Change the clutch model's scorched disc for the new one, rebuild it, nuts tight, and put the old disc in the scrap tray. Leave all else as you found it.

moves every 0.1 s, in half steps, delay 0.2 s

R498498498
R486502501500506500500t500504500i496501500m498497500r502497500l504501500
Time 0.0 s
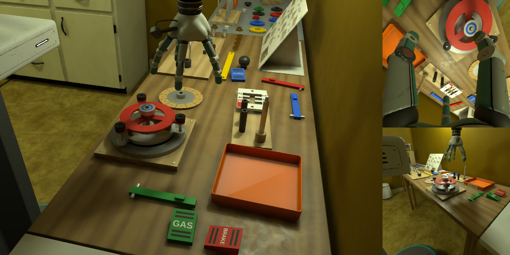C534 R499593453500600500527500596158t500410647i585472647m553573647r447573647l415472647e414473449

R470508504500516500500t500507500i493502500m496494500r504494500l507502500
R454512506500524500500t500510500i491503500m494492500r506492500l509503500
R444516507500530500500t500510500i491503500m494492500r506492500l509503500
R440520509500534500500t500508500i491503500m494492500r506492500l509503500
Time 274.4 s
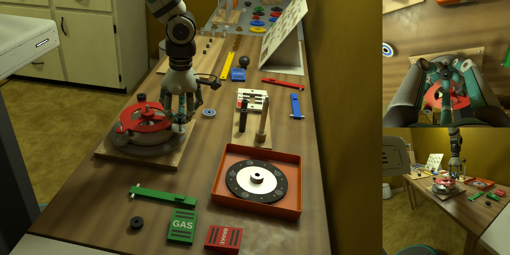C534 R494626450500600500405500468028t500478647i520494646m512518646r487518646l480493647e429485448

R498498498502398500500i503498499l497500499
R496498498500396500500m501501499
R498498498500396500500i502499500m500501500r499501500
R498496500500396500500t500499500m501501501r499501500l499500501
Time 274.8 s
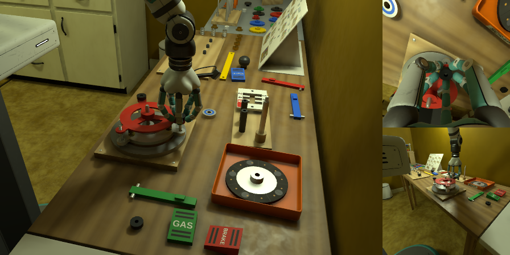C534 R494626450500600500453500412033t500475647i522493646m514519646r486519646l477492646e428485448

R498498500500396500500i502500501
R498498498500396500500m501501501
R498498498500396500500r500501500
R498498498500396500500
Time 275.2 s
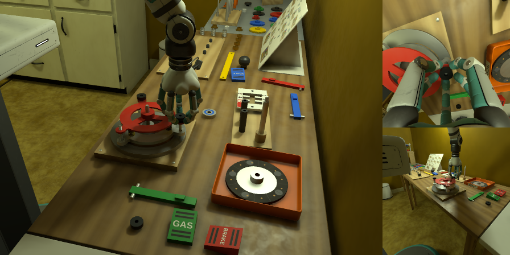C534 R494626450500600500540500408035t500474647i524492646m515520647r485520646l475492647e429485448

R498498500500396500500
R498498500500396500500
R498498498500396500500
R496498498500398500500
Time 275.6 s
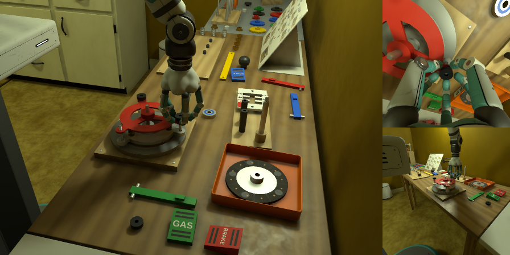C534 R494626450500600500593500465036t500474647i525492646m515520647r485521646l476492647e428485448

R496498498500398500500
R498498498500396500500
R498498498500396500500
R498498498500396500500
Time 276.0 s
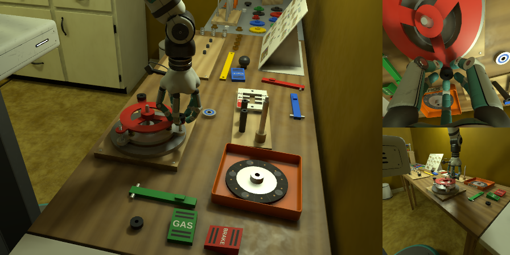C534 R494626450500600500591500542036t500474647i525492646m515520647r485521646l476492647e428485448

R498498500500396500500
R498498500500396500500
R498498498500396500500
R498498498500396500500
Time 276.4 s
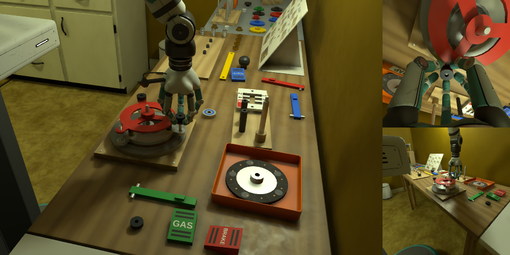C534 R494626450500600500543500590036t500474647i525492646m515520647r485521646l476492647e429485448

R498498498500396498500
R498498500500396498500
R498496498500398500500
R498498498500398500500
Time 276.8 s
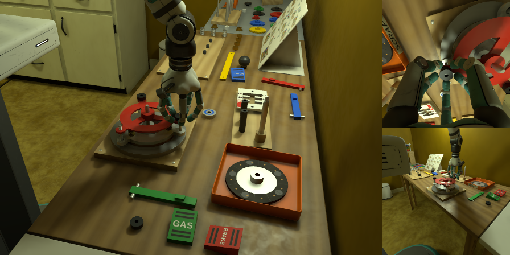C534 R494626450500600500456500590036t500474647i525492646m515520647r485521646l476492647e428485448

R498498498500396500500
R496498500500396500500
R496498500500424500500
R498498498500466498500
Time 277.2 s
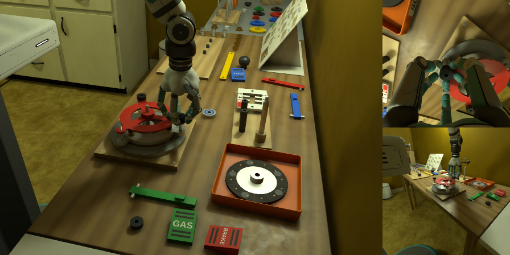C534 R494626450500600500409500542036t500474647i525492646m515520647r485521646l476492647e429485448

hold
hold
Rt500501500m499500500l501500500
R498498498500502500500t500504500i497501500m497497500r502497500l504502500
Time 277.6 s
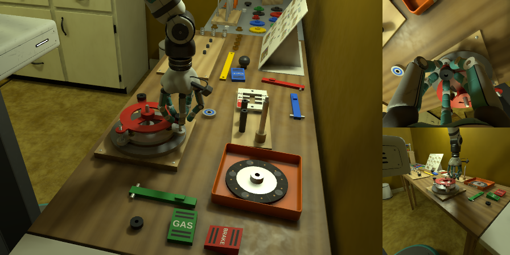C534 R494626450501600500402500518036t500474647i525492646m515521647r485521646l476492647e428485448

Rt500505500i496501501m497496500l505502500
R498498500500506500500t500506500i496501500m497495500r503496500l506502500
R498498500500514500500i495502500m497496500r503496501l501500500
R496498498500548500500t500501499m499499499r503496500
R496498498500584500500t500504497i494502497m495494496r503496497l508502496
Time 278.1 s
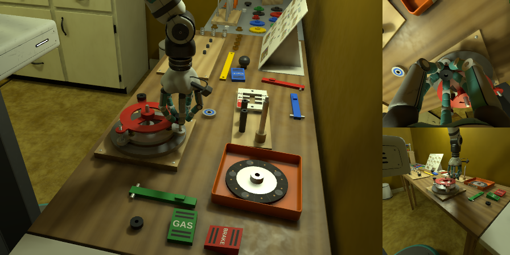C534 R494626450500600500402500522027t500480647i521493647m513517647r487518647l479493648e428485448

R498498498500600500500t500508495i490503494m492491493r505492494l514504493
R498498498502604500500t500512494i486504492m489488491r508489491l518505490
R498498498502604500500i487504493l517505491
R498496498500604500500r507489493
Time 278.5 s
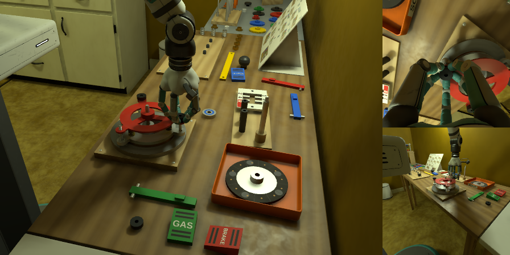C534 R494626450500600500433500575024t500480646i519494646m512515646r488516646l480494647e429485448

R498496500500604500500
R498496500500604500500
R498496498500604500500
R498496498500604500500
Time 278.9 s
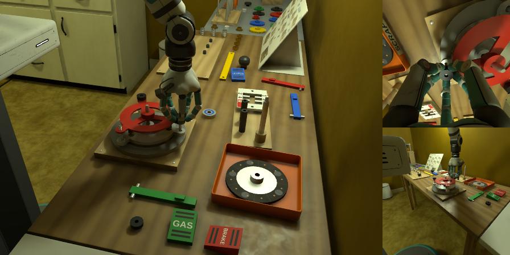C534 R494627450500600500507500600023t500481646i518494646m512515646r488516646l481494646e429485448

R498496498500604500500
R498496498500604500500
R498496498500604500500
R498496498500604498500t500510495i487502493m488489492l515505492
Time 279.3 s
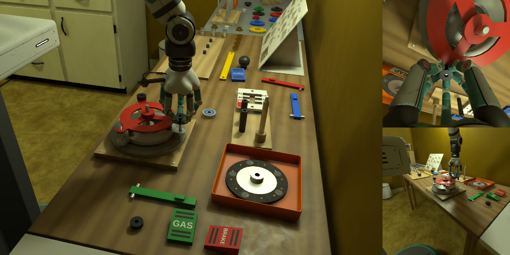C534 R494627450500600500576500565023t500481646i518495646m512516646r488516646l481494646e429485448

R498496498500604498500
R498496498502604500500
R498496498502604500500
R498496496500604500500
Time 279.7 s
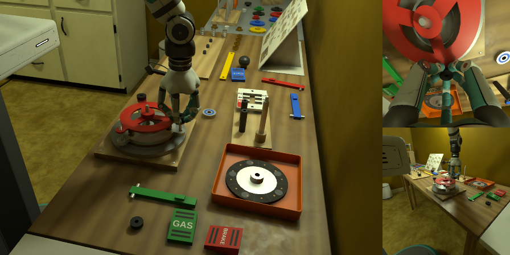C534 R494627450500600500600500491023t500481646i518494646m512516646r488516646l481494646e429485448

R498496496500604500500
R498496498500604500500
R498496498500604500500
R498496496500604500500m487490492l515506492
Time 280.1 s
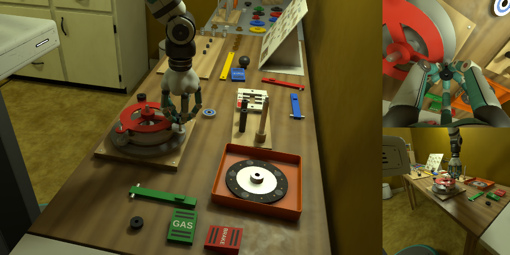C534 R494627450500600500563500423023t500481646i518494646m512516646r489516646l481494646e429485448

R498496496500604500500
R496496498500604500500
R496496498500604500500
R496496498500604500500
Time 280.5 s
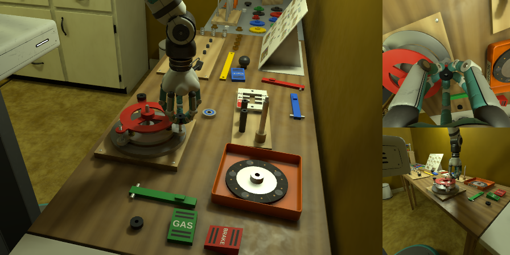C534 R494627450500600500479500402023t500481646i518494646m512516646r488516646l481494647e429485448

R496496498500604500500
R496496498500604500500
R496496498500604500500
R496496498498576500500
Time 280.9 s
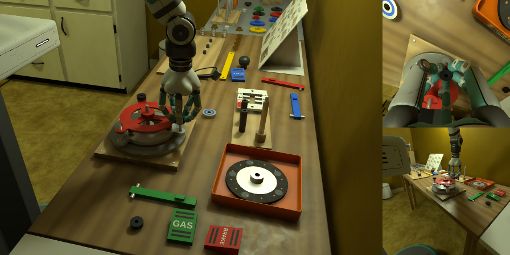C534 R494627450500600501421501438023t500481646i518494646m512516646r488516646l480494647e429485448

R496496498498532500500
R496496498500508500500
hold
Ri488502494m489490493r507489494l515505492
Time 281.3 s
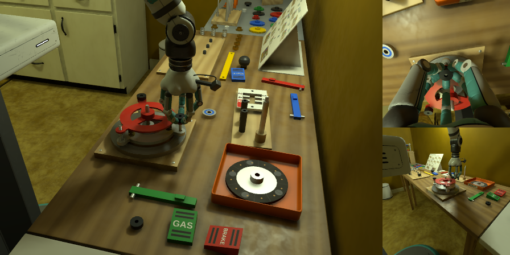C534 R494627450500600500402500478023t500481646i518494646m512516646r488516646l480494647e429485448

R496496498500498500500t500505498i494501497m494495497r503495497l508503497
R496496498500496500500t500499500i500501500m499500500r500500499l500501500
R496496498500494500500i501500500m500501500r500501500l499500500
R498498498500492500500m500501500r500501500
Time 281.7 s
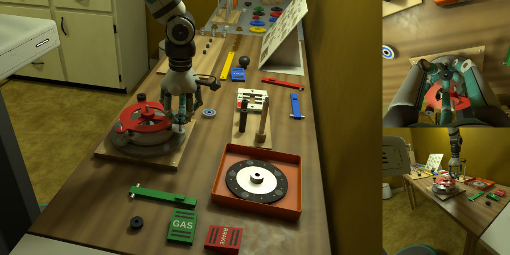C534 R494627450500600500403500478025t500480647i519494646m512516647r487517646l480493647e429485448

R498498500500468500500t500500499i500499499m500501499r500501500l500500499
R498498500500428500500t500499499i501499499m501501499r499501499l499500499
R498498498500404500500t500496500i504498500m502503500r498503500l497499500
R498498498500398500500t500496500r498503500l497499500
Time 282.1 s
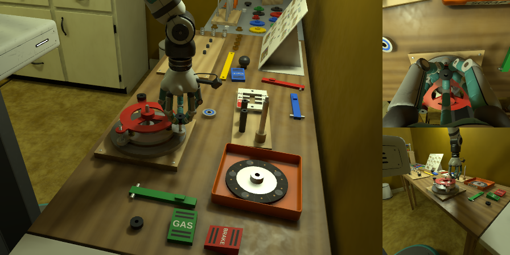C534 R494626450500600500413500451028t500478646i521493646m513517646r487518646l478493647e429485448

R498498498500398500500i502499500r499502500
R498498500500398500500i501500500m501501500
R498498500500396500500m501501500r500500501
R498498498500396500500
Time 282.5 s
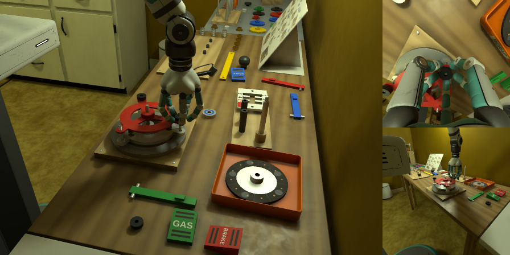C534 R494627450500600500482500402035t500474646i524492646m515520646r485520646l476492647e429485448

R498498498500398500500i501500501r500500501
R498498498500398500500t500500501
R498498498500396500500
R498498498500396500500
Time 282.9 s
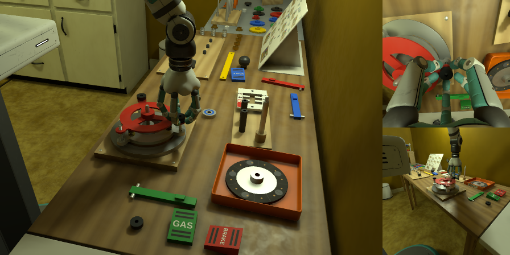C534 R494627450500600500549500413035t500474646i525492647m515521647r485521647l476492647e429485448

R498498498500398500500
R496498500500398500500
R496498500500398500500
R498498498500398500500
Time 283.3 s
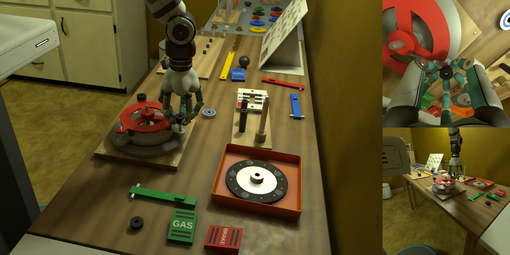C534 R494627450500600500599500483035t500474647i525492647m515521647r485521647l476492647e429485448

R498498498500396500500
R498498498500396500500
R498498498500398500500
R498498498500398500500
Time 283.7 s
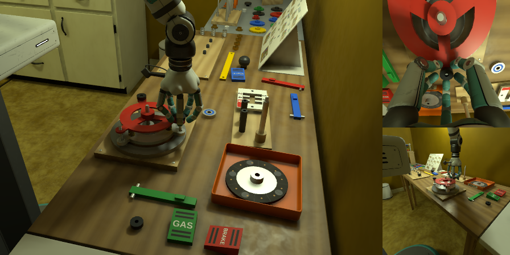C534 R494627450500600500587500550035t500474647i525492647m515521647r485521647l476492647e429485448

R498498500500398500500
R498498500500398500500
R498498498500396500500
R498496498500396500500
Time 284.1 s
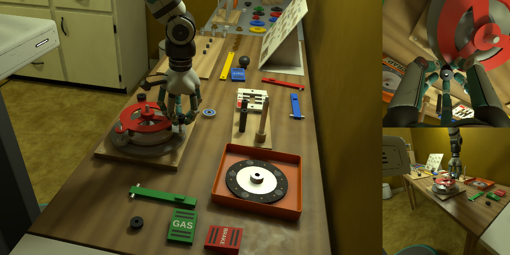C534 R494627450500600500526500596035t500474647i525492647m515521647r485521647l476492647e429485448

R498496498500398498500
R498498500500418498500
R496498498500458500500
R498498498
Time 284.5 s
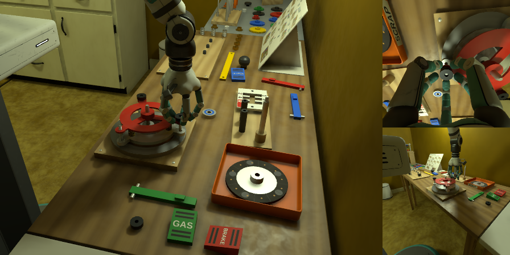C534 R494626450500600500452500588035t500474647i525492647m515521647r485521647l476492647e429485448

hold
hold
Rt500504500i496501500m498498500r502497500l503501500
R496498500500502500500t500506500i495502500m497496500r503496500l505502500
R498498500500506500500t500506500i494502500r503496500l505502500
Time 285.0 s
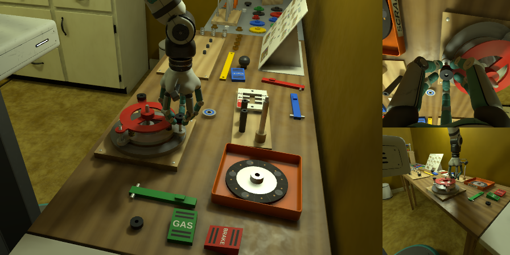C534 R494626450500600500451500587034t500475647i524492647m515520647r485520647l476492647e429485448

R498498498500514500500t500504500i495501500m497496500r503496500l505502500
R498498498500548500500t500503498i495501498m498497498r503496498l504501498
R498498498500584500500t500507496i490503494m495493495r506491494l509502495
R498500498500600500500t500510494i486505491m492490492r508488491l514503491
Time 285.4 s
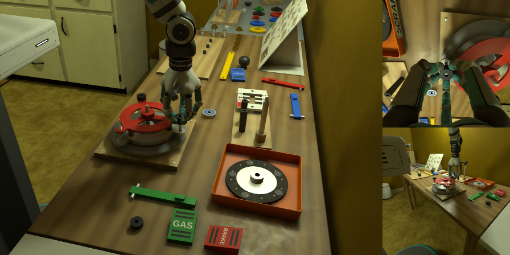C534 R494626450500600500460500592026t500480648i520493648m512517647r487518648l480494647e429485448

R498498498500602498500i486506491m492490493r508487491l514503492
R498496498500604498500
R498496498502604500500r508488493l513502493
R498496498502604500500
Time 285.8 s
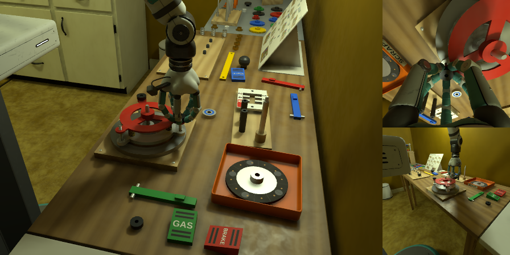C534 R494627450500600500543500590023t500481646i519494646m512516645r488516646l481495646e429485448

R498496498500604500500
R498496498500602500500
R498496498500602500500
R498496498500604500500
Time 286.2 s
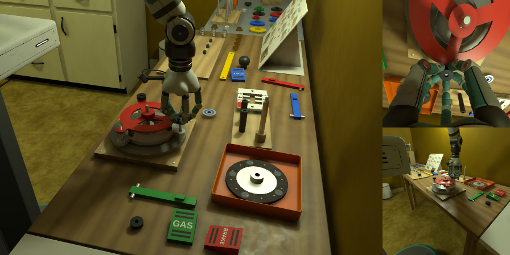C534 R494627450500600500591500542023t500481646i519494646m512516645r488517646l481495646e429485448

R498496498500604500500
R498496498500604500500i486507492l513501493
R498496498500596498500
R498496498500558498500
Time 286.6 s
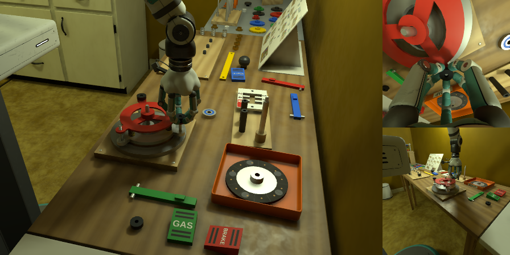C534 R494627450500600500594500465023t500481646i519494646m512516645r488516646l481495646e429486448

R498496498500520500500
hold
Rt500508496i488506493m492492495r507489493l512501494
Rt500507497i490505495m494494496r506491495l510501496
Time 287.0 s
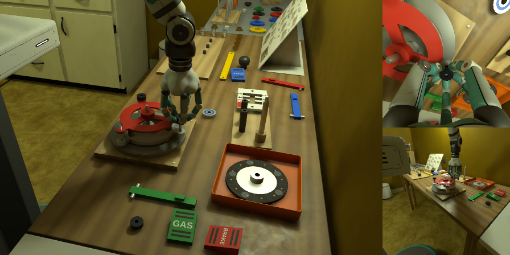C534 R494627450500600500575500434023t500481646i519494646m512516645r488516646l481494646e429486448

Rt500502499i496502499m498498499r502497499l503500499
R498494498t500499500i500499500m501500500r500501500l500500499
Ri500500499l500500499
Rt500500499i501500499m500501499r500501499l500500499
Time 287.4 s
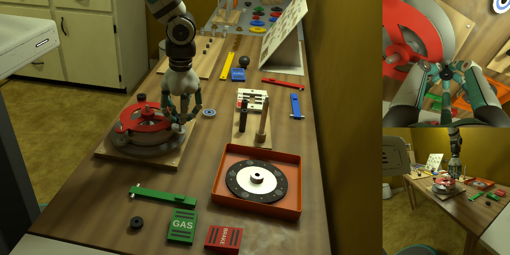C534 R494627450500600500575500434025t500480646i520494647m512516646r487517647l480494646e429485448

R498496498t500500499m500501499l499500499
R498494498t500498500i502500500m502503500r498502500l497499500
R498480498t500492500i506498500m504506501r496505501l493498501
R496466496t500489500i509497500m506509501r494508501l490497501
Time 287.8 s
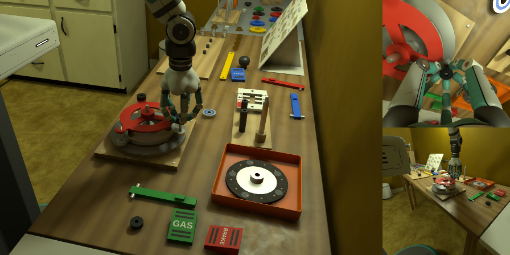C534 R494626450500600500575500434030t500477646i523493646m514519645r486519646l478493646e428485448

R493458490500490500500
R491456478500478500500l495498500
R488464463502468500500
R483476451502464500500
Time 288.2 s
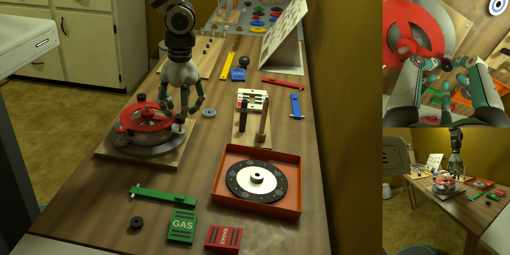C534 R493617447500600500582500443049t500467646i531490646m519527646r481526647l469490646e424480447

R479486441500464500500
R478492435498464500500
R478494433498464500500
R476496431500464500500
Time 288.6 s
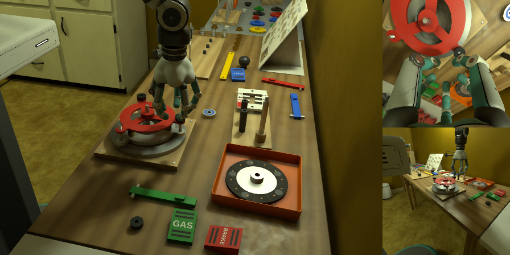C534 R489614433500600500595500468050t500467646i531490646m519527646r481526647l469490646e420477442

R476498429500464500500
R476498427500464500500
R476498427500464500500
R476498429498462500500
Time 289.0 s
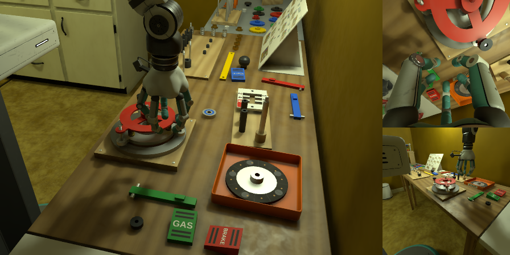C534 R484614418500600501600500496050t500467646i531490646m519527646r481526647l469490646e417476435

R476498429498462500500
R476498429500464500500
R476500429500464500500
R476500429498464500500
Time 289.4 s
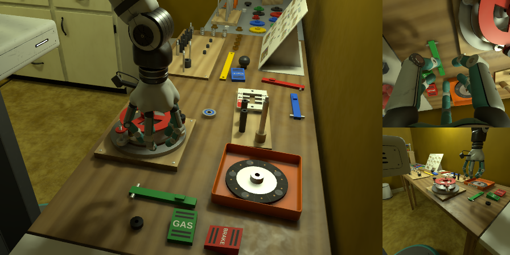C534 R480614404500600501598500521050t500467646i531490646m519527646r481526647l469490646e415476428

R478502431498464500500
R478504435500464500500
R481510439500464500500
R481516445498464500500
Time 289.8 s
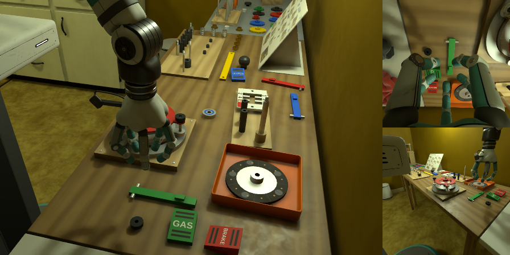C534 R476615389500600501588500547050t500467646i531490646m519527646r481526647l469490646e414478421

R483522453498464500500
R486528461500462498500
R488538469500462498500
R491548476498466500500
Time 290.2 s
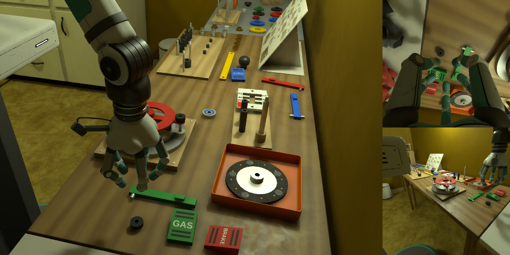C534 R472620378500600501572499570050t500467646i531490646m519527646r481526647l469490646e415481414

R495564486498474500500
R498572496500482500500
R498564500
R498546500
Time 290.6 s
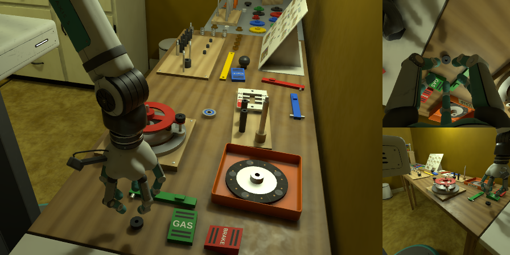C534 R471634375500600501555500583050t500467646i531490646m519527646r481526647l469490646e421490409

R496524500
hold
hold
R500514502t500501500i499500500m500499500r502498499l501500500
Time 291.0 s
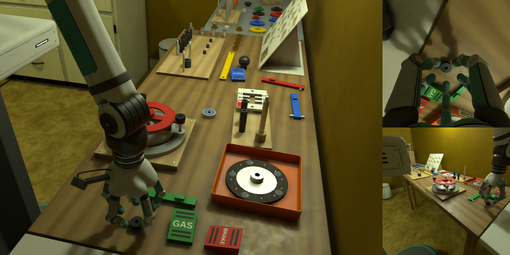C534 R471641375500600501555500583050t500467646i531490646m519527646r481526647l469490646e423494407

R502532502t500504500i496501500m498496500r503496499l504501500
R502536500r503496500
R500528500t500504500i496502500m497497500l504501500
R496516500t500501500i497501499m498498499r501498499l502501499
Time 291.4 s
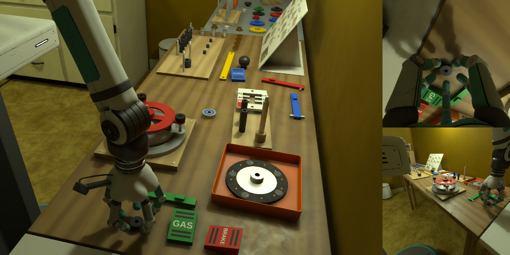C534 R472646375500600500555500583043t500470646i528491646m518524646r483523646l471491646e426498405

Rt500505498i493503497m495494497r504494497l507502497
R498498500t500499500i500499500m500501500r501500500l499500500
Rt500502499i496501499m498497499r503497499l504501499
Rt500505498i492502497m496494497r505493497l508503497
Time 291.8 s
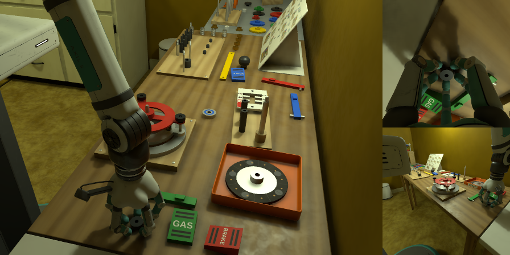C534 R472648375500600500555500583034t500474645i523492645m515520645r486519645l476492645e427499405

Rt500509496i488504494m493489494r507489494l512504494
Rt500497502i505499502m502503502r497504502l496499502
R498500502t500495503m504506504r495507503l494498504
Rt500495503i508498503m504506504r495508503l493498504
